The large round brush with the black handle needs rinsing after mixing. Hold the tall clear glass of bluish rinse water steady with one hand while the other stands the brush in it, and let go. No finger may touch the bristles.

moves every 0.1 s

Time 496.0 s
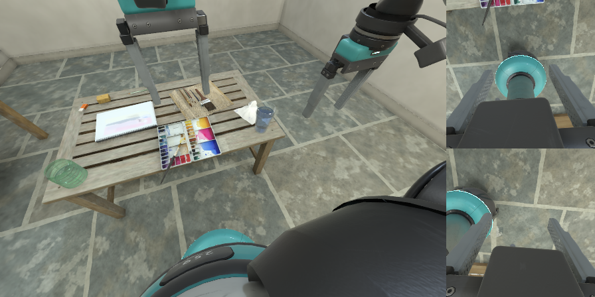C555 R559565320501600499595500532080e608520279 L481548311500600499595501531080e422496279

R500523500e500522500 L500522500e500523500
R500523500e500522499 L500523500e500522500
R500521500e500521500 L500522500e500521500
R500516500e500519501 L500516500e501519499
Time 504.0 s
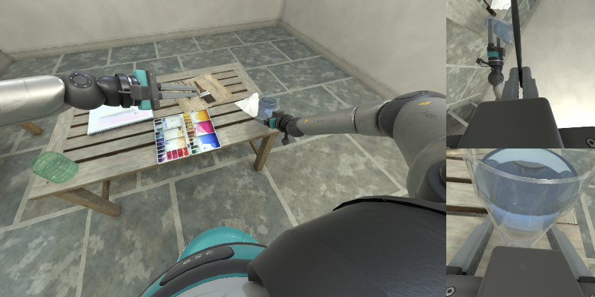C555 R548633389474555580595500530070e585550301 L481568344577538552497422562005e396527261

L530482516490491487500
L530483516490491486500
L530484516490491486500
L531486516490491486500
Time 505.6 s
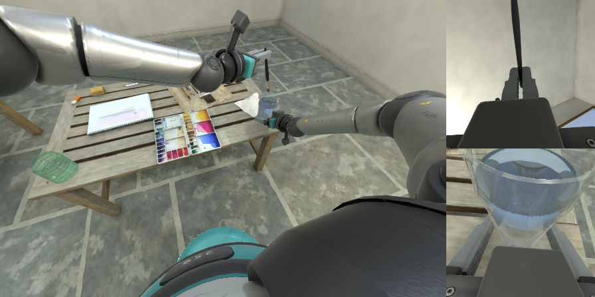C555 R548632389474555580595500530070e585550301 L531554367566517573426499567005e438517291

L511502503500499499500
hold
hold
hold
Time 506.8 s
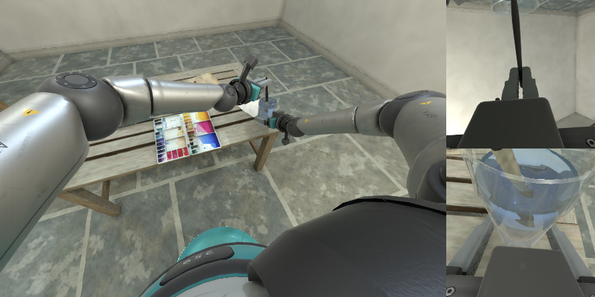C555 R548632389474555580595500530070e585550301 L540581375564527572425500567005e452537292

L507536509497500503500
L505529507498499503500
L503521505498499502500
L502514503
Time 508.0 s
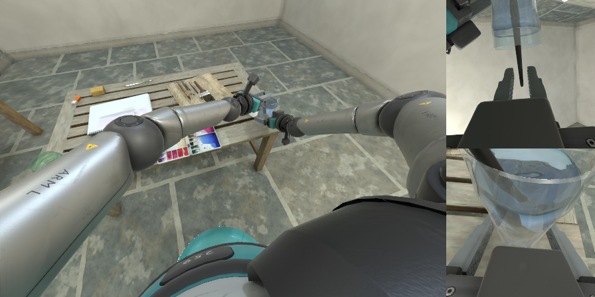C555 R548632389474555580595500530070e585550301 L542595379563531571425500566024e464552288

hold
hold
hold
hold
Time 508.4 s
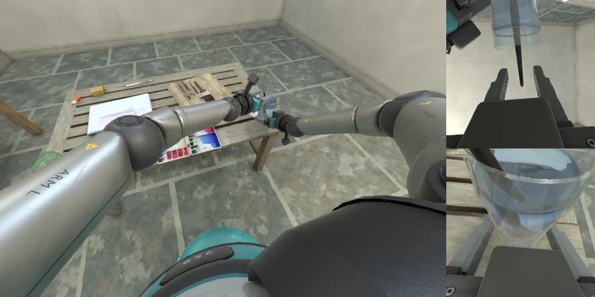C555 R548632389474555580595500530070e585550301 L542595379563531571425500566036e464552288

hold
R500500501500501500510 L497497497500500500509
L493494492500500500518
R500500500 L487492486e473476509
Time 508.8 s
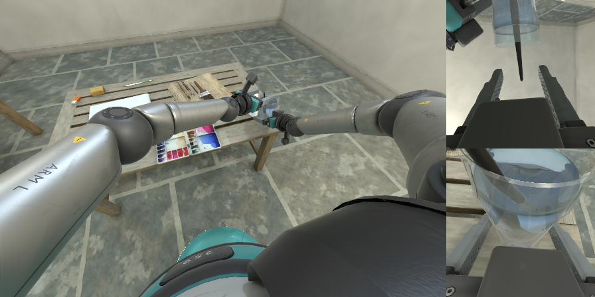C555 R549632389475554580596500529080e585550301 L540593376563531571425500566054e460549289

L483490479500501500512e467472508
L478487475
R500500499 L476484472500500500509
R502496493 L476482471
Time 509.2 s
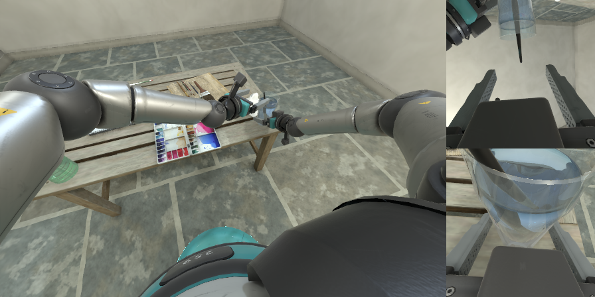C555 R548632388475555580596500530080e585550301 L530588365563531571425500566072e444536291

R505489485 L477480471500500500509
R509481475 L478478472
R511474467500499500500 L479477474
R512469462 L482476478
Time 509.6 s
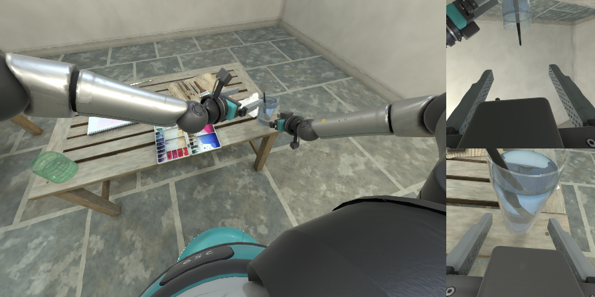C555 R553623376475555580595500530080e595542295 L519578353562532572424500566080e430525289

R512466461 L486478483e481477491
R512464464 L491484488500501500500e490481494
R510466469 L494490493
R506473479 L497495497
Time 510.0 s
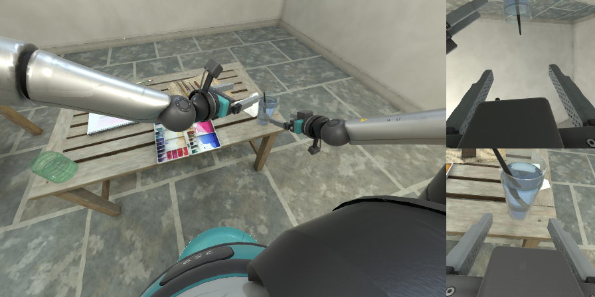C555 R558608361475555580595500530080e607531280 L515571348563532571425500566080e424517286

R503481488
R502491495
R501497499501500500500
R499500500
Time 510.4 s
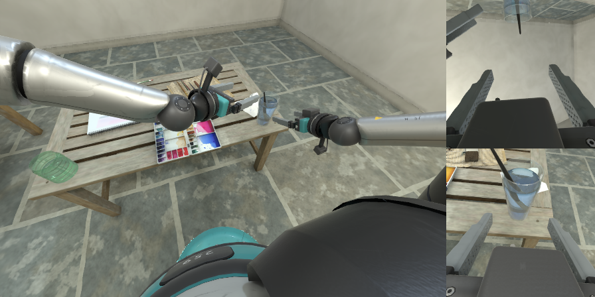C555 R558604359475554580595500530080e610528275 L515571348563532571425500566080e424516285

hold
hold
hold
hold
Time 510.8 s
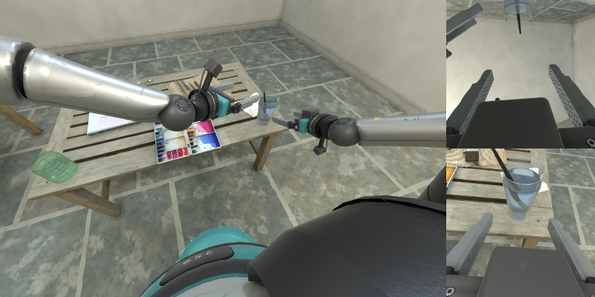C555 R558604359475554580595500530080e610528275 L515571348563532571425500566080e424516285

hold
hold
hold
hold
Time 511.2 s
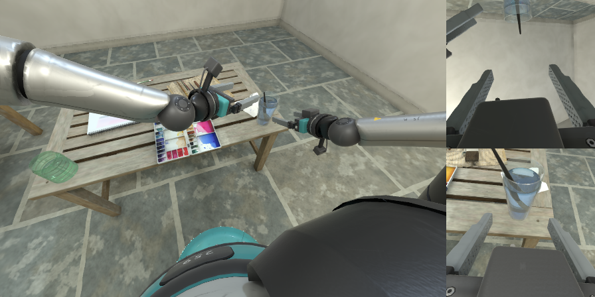C555 R558604359475554580595500530080e610528275 L515571348563532571425500566080e424516285

hold
hold
hold
hold
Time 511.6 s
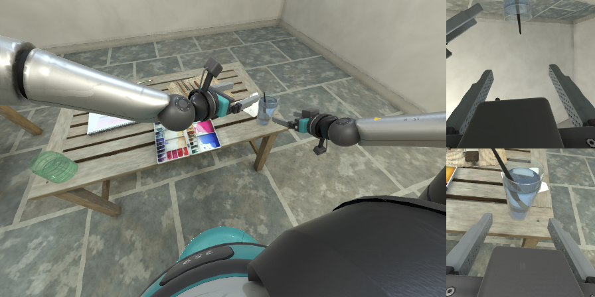C555 R558604359475554580595500530080e610528275 L515571348563532571425500566080e424516285

done
